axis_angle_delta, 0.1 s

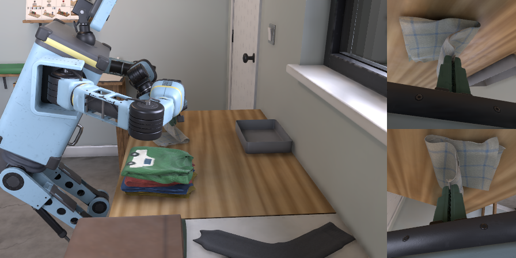R 440 -67 87, 8 58 -81, -88 -35 -34, 2. L 412 13 83, 46 -35 -82, 87 35 34, 3. Base. Camera 268 -1474 602, 17 92 -36, 98 -18 0

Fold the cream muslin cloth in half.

right position: -0.4 -0.2 -0.1; rotation: 0.00 0.00 1.00 1.0; gripper: 0.0
left position: -0.5 -0.2 -0.2; rotation: 0.04 -0.01 1.00 1.0; gripper: 0.5
base: 0.0 0.0 0.0
